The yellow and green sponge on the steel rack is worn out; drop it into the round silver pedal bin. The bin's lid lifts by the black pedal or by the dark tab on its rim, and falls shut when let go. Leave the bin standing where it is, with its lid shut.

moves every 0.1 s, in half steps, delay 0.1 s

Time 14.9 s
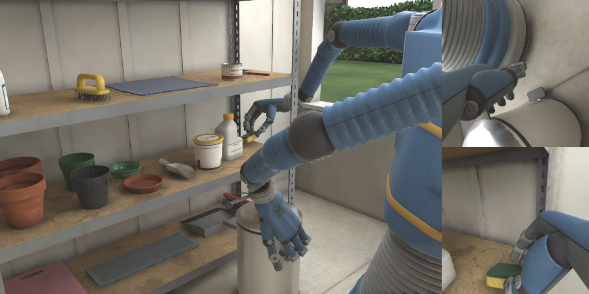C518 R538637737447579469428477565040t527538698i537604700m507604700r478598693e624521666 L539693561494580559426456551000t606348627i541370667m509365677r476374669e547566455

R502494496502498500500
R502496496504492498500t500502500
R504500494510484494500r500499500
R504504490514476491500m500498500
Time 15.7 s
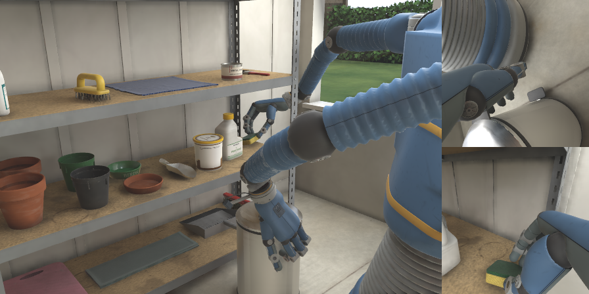C518 R540641736459586470415475546038t527539698i537602700m507604700r478597693e620529664 L539693561494580559426456551000t606348627i541370667m509365677r476374669e547565455

R507516488512484495500t500502500
R504514490508490496500
R504510490504494498500t499503500i500499500
Rr500499500
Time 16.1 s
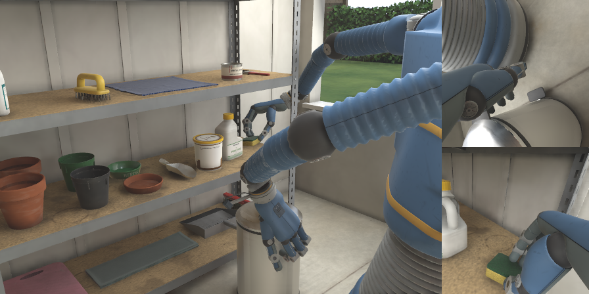C518 R541644735464589472411475538037t527539698i537602700m507603700r478597693e619533663 L539693561494580559426456551000t606348627i541370667m509365677r476374669e547565455

R504500494m500497500
Ri500499500r500499500
Rt499503499r500499500
Ri500499500m500497499
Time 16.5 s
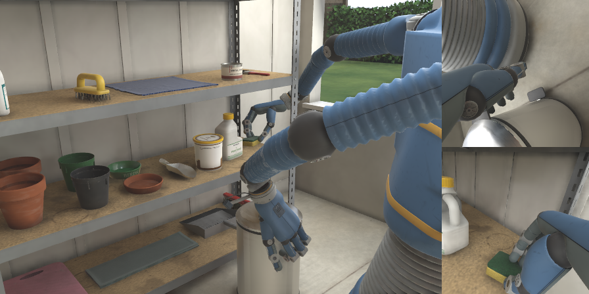C518 R541645735464589472410475536035t527541699i537601700m507602700r478595693e619534663 L539693561494580559426456551000t606348627i541370667m509365677r476374669e547566455

R502492494500500500500r500499500
hold
hold
hold
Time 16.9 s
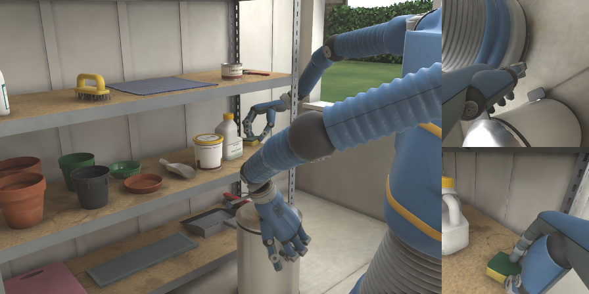C518 R541644735464589472410475536034t527541698i536600700m507602700r478595693e619534663 L539693561494580559426456551000t606348627i541370667m509365677r476374669e547566455

hold
Rr500501500
Rt499495501i501509501m500507501r500511502
Rt499484501i501522501m500518501r500524502
Rt500478500i500527500m501525500r501528500
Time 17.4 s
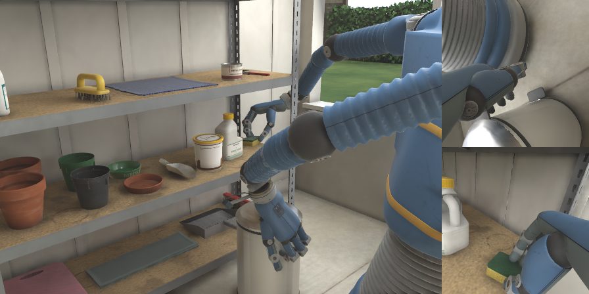C518 R541644735464589472410475536049t526535699i537610701m507610700r478607695e619534663 L539693561494580559426456551000t606348627i541370667m509365677r476374669e547566455

Rt500482499i500521499m501524499
Rt500491499m501518499r500514499
Rm500508499r500509499
Rm499500500
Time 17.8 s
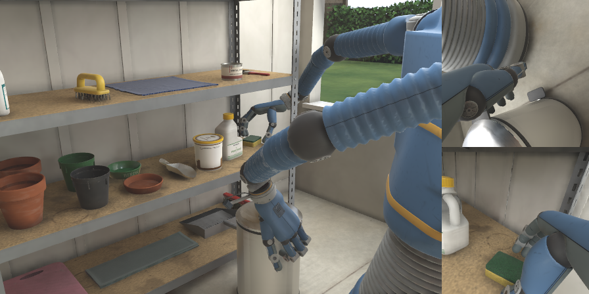C518 R541645735464589471410475536089t526518698i537631700m508636699r478630694e619534663 L539693561494580559426456551000t606348627i541370667m509365677r476374669e547566455

Ri500501500m499497500
Rm500497500
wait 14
R502494494
hold
hold
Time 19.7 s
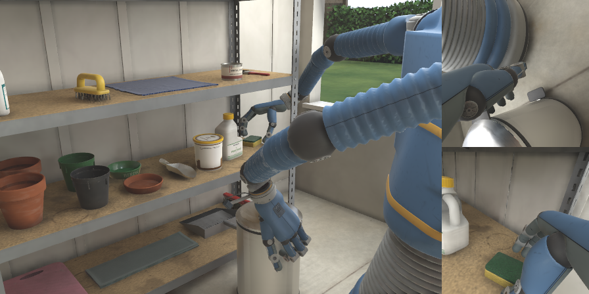C518 R541645735464589471410475536088t526518698i537632700m507632699r478632693e619534663 L539693561494580559426456551000t606348627i541370667m509365677r476374669e547566455

hold
R500494494500502498500t500501500i500499500r500499500
R493500486496506492500t500509500i500491500m500491500r500491500
R483506475493510486500t500512500i500488500m500488500r500488500
R479506469491512484500t500511500i500488500m500488500r500488500
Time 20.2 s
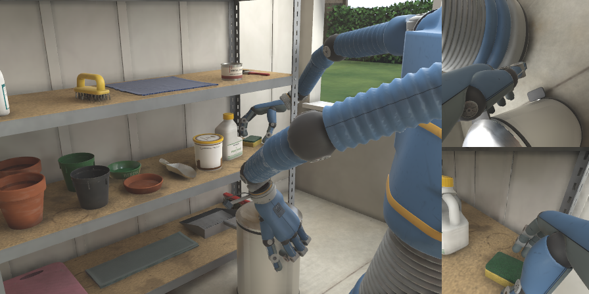C518 R540646734466589471410478538078t526523698i537626700m507627699r478627693e617532662 L539693561494580559426456551000t606348627i541370667m509365677r476374669e547566455

R479504471493510484500t500510500i500489500m500489500r500490500
R487500479t500508500i500495500m500496500r500496500
Rt500502500i500495500m500496500r500496500
Rt501504500
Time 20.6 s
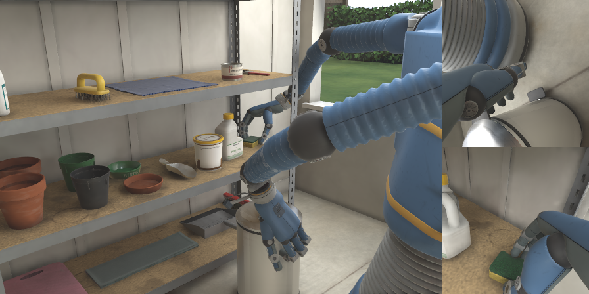C518 R538647731471591469411487544058t526533698i537616700m507616699r478616693e612526661 L539693561494580559426456551000t606348627i541370667m509365677r476374669e547566455

Rt501502499m500499500r500494500
R502496492t501507499i500496499m500498500r499494500
Rt501510499i500493499m500497500r499494500
Rt501510499
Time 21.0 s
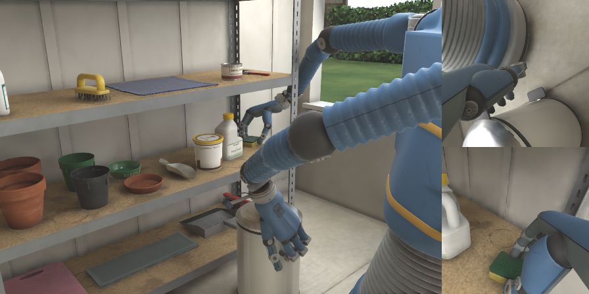C518 R537647730471591470411486544052t527535698i537612700m507614700r478611693e612525661 L539693561494580559426456551000t606348627i541370667m509365677r476374669e547566455

R504498494t501509498m500497499 L500496500
Rt500506499i500496499m500497499r500496500
Rt500503500i500497500
Rt500501500i500498500m500498500
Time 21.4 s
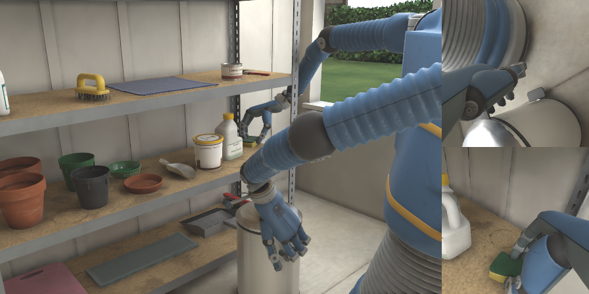C518 R537647730471591470411486543047t527538698i537610699m507613699r478609694e612525661 L539693561494580559426456551000t606348627i541370667m509365677r476374669e548566456

Rt500501500
Rr500497500
Rt500502500i500499500
Rt500502500
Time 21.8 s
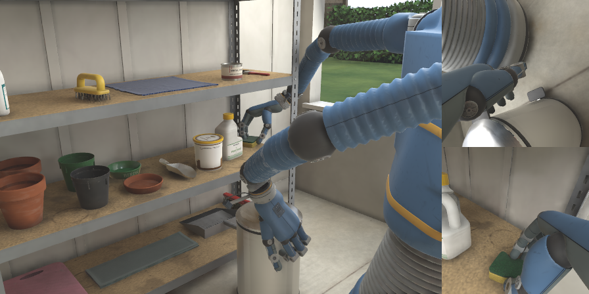C518 R537647730471591470411486543050t526536698i537610700m507613699r478609694e612525661 L539693561494580559426456551000t606348627i541370667m509365677r476374669e548566456

Rt500502500r500497500
R506496496t500502500
R508488496
R516476499
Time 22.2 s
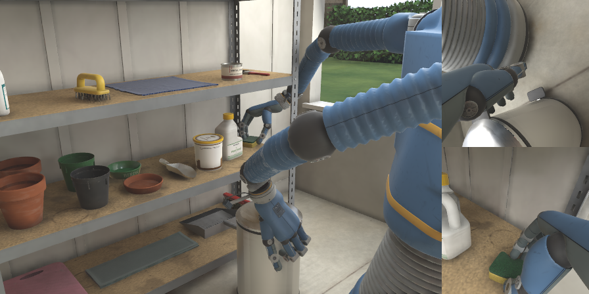C518 R537646730471591470411486543051t526535698i537611700m507613699r478607694e612525661 L539693561494580559426456551000t606348627i541370667m509365677r476374669e548566456

R526460503
R530450505
R530452505r500499500
R524464501
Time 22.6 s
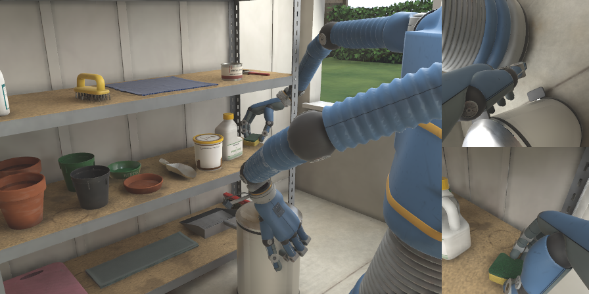C518 R541642731471591469411487544051t526534698i537611700m507612699r478606694e614519662 L539693561494580559426456551000t606348627i541370667m509365677r476374669e548566455

R516478501
hold
hold
R502492496
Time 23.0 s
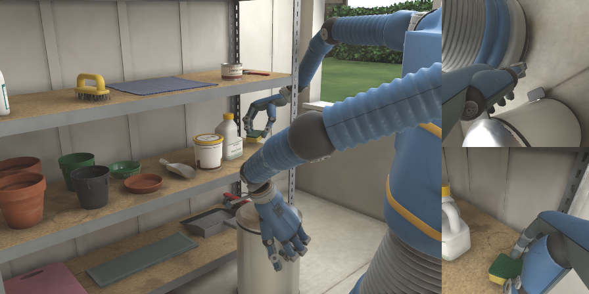C518 R543639732471591469411487544051t526534698i537611700m507612699r478606694e615517662 L539693561494580559426456551000t606348627i541370667m509365677r476374669e548566455

L502496498
hold
R504492496
R512494497
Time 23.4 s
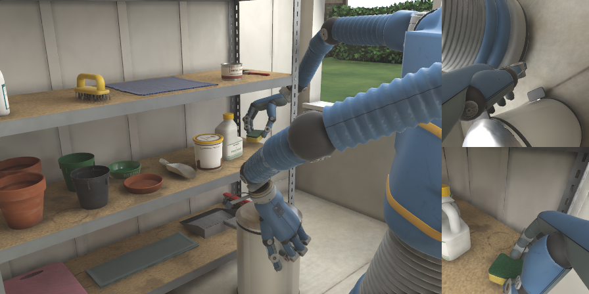C518 R543639732471591469411487544051t526534698i537611700m507612699r478606694e615517662 L539693561494580559426456551000t606348627i541370667m509365677r476374669e547566455

R526492497500502500500
R548490498
R570488499e539496514
R592488497500502500500e549488516
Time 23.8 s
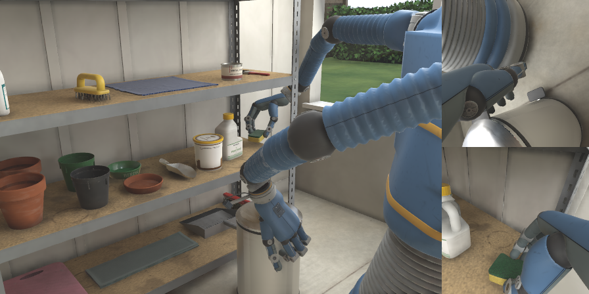C518 R549638732471591469411487545051t526534698i537611700m507612699r478606694e618514664 L539693561494580559426456551000t606348627i541370667m509365677r476374669e547566455

R611488489
R623492478498502500500
R628494464498502502500
R631496450498502500500 L500490498
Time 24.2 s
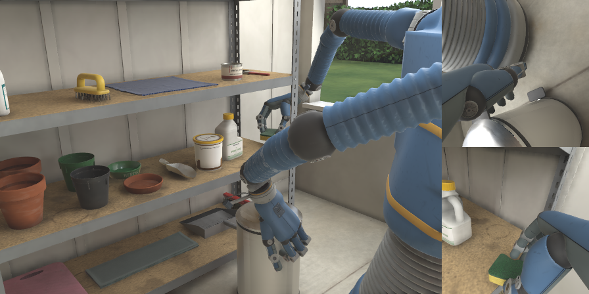C518 R565638732470591471412486546051t526534698i537611700m507612699r478606694e628507666 L539693561494580559426456551000t606348627i541370667m509365677r476374669e548566455

R631498438498502500500 L500482498
R631500432496504500500e534474504 L500466498
R628502426496504500500e532476502 L500448498502498500500
R618506418494510500500 L500422500504496498500
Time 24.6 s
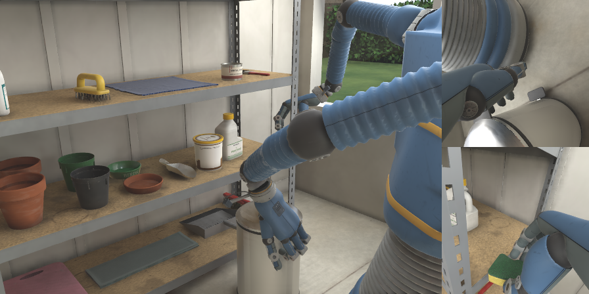C518 R586638723468591472414485549051t526534698i537611700m507612699r478606694e634499666 L539690561494580559426456551000t606348627i541370667m509365677r476374669e545563454

R605508407494516500500 L498400504508494496500
R583510394494526502500 L492378510510492492500
R566512383494532502500 L487366519512490491500
R542514374494534502500 L480362531512490491500
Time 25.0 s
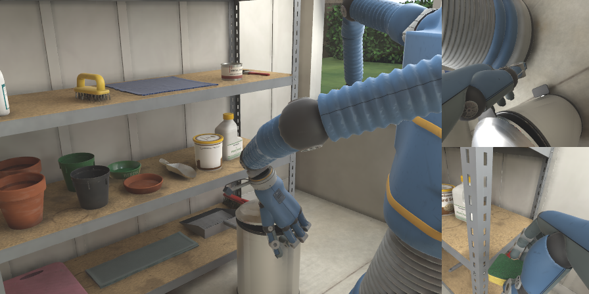C518 R603640707463590476422484561051t526534698i537611700m507612699r478606694e635493665 L538672562492577563423455545000t606348627i541370667m509365677r476373669e539553446

R522516369494532502500 L474364543512490491500
R499518364494524502500e504490498 L467370554512490491500
R479520363494518500500e506498500 L461374566514488491500r500501499
R463522362494510500500 L456384576514488491500
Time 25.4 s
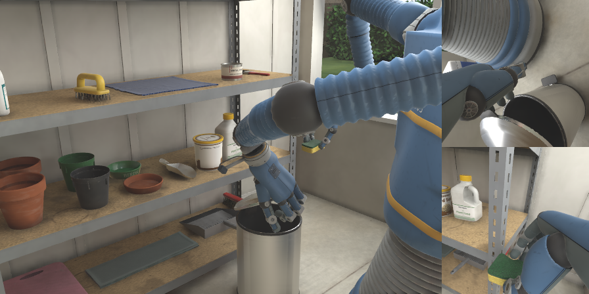C518 R606643689458589482433484573051t526534698i537611700m507612699r478606694e636490665 L533653569492574567419456539000t606348627i541370667m509365677r476373669e536545445

R453522362 L452392586514488493500
R449522361496502500500 L450408590514488493500
R447520361 L450422590514488495500
R447520361496502502500 L458440576512490497500
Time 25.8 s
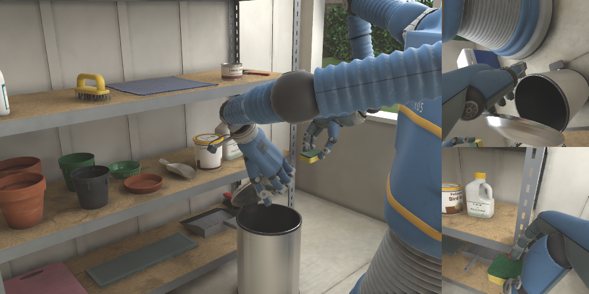C518 R599647667458589483437484576051t526534698i537611700m507612699r478606694e637492665 L525637583491570571414458531000t606348627i541370667m509365677r476374668e539542454

R447520361e543552518 L469458557510492498500
R447520361496502502500 L482476533r500501500
R447520363 L491488516
R447518365496502502500
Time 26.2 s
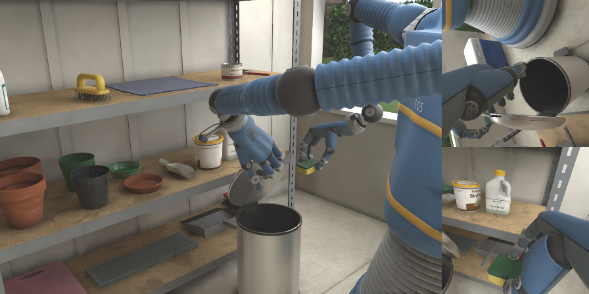C518 R591652645457589484439485578051t526534698i537611700m507612699r478606694e644502669 L520630592491567574413459526000t606348627i541370667m509365677r476374668e542542461

R448518367
R456516382496502502500 L502496498502498502500
R461514398 L502496498r500500501
R466512414498502504500
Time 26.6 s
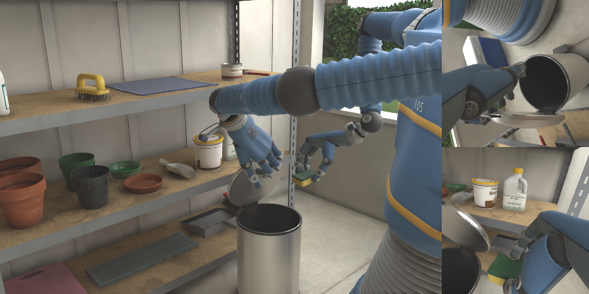C518 R582656622458589484440486579051t526534698i537611700m507612699r478606694e662522670 L520630592489566574413458525000t606348627i541370667m509365677r476374669e541542460

R468510418e630640466
R466512420
R466512420498500504500
R458516418498502504500
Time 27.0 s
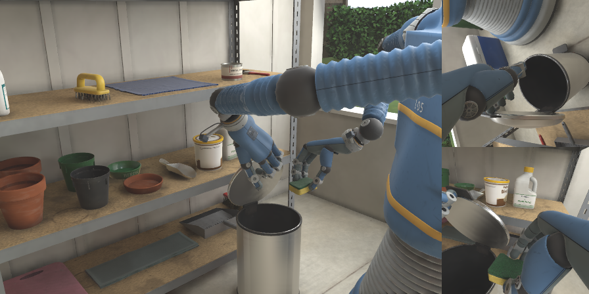C518 R578658611457589485441485579051t526534698i537611700m507612699r478606694e683546664 L519630592489566574413458525000t606348627i541370667m509365677r476374669e541542460

R444522413 Lr500500499
R426530412498502504500
R408540417
R397544427e474656409
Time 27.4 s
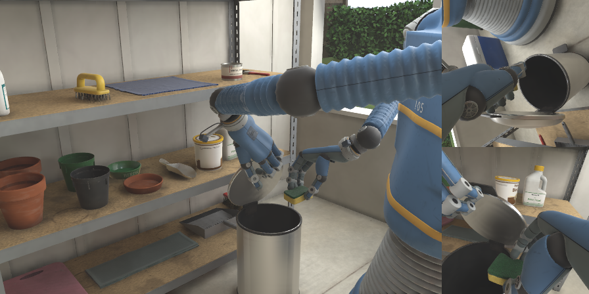C518 R569662597456589485443485580051t526534698i537611700m507612699r478606694e690574651 L519630592489566574413458525000t606348627i541370667m509365677r476374669e541542460

R395544437e473642405
R406540449e470616412
R428530462
R451520478
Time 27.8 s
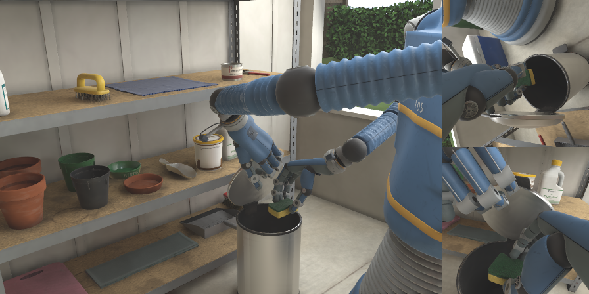C518 R551670586456589485442485580051t526534698i537611700m507612699r478606694e685595636 L519630592489566574413458524000t606348627i541370667m509365677r476374669e541542460

R475510487
hold
hold
hold
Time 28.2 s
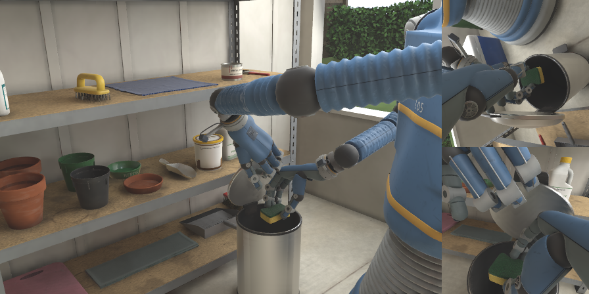C518 R548671585456588485442485580051t526534698i537611700m507612699r478606694e683597634 L519630592489566574413458525000t606348627i541370667m509365677r476374669e541542460

hold
hold
R500498500
R502500502
hold
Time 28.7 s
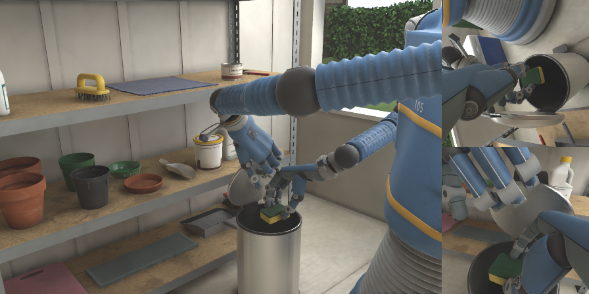C518 R548672585455588484442485580051t526534698i537611700m507612699r478606694e683597634 L519630592489566574413458525000t606348627i541370667m509365677r476374669e541542460

R502500502
hold
hold
hold
R492512504t500503500i500499500m500499500
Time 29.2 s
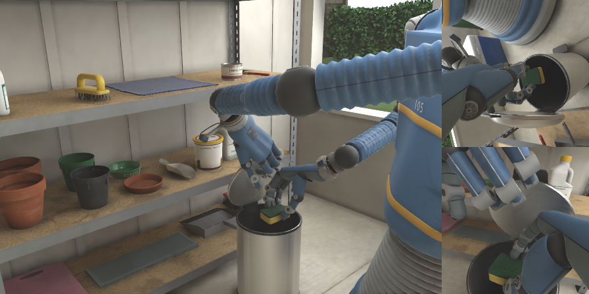C518 R548672585455588484442485580051t526534698i537611700m507612699r478606694e683597634 L519630592489566574413458525000t606348627i541370667m509365677r476374669e541542460

R486526507t500498500i500505500m500504500r500507500
R477540511t500490500i500514500m500513500r500515500
R477540511t500486500i500518500m500517500r501515500
R484528509t501488499i499514499r500516500
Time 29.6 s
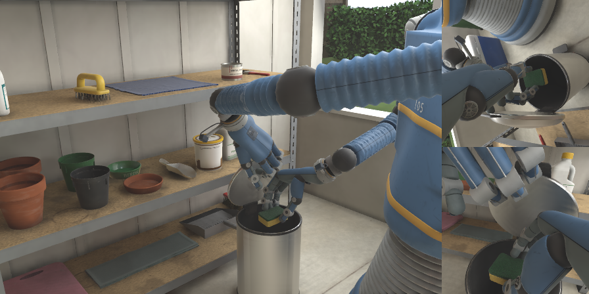C518 R545678587455588484442485580073t526526699i537624700m507625700r478619694e681599633 L519630592489566574413458525000t606348627i541370667m509365677r476374669e541542460

Rr500512500
Ri500502500
hold
Ri500499500
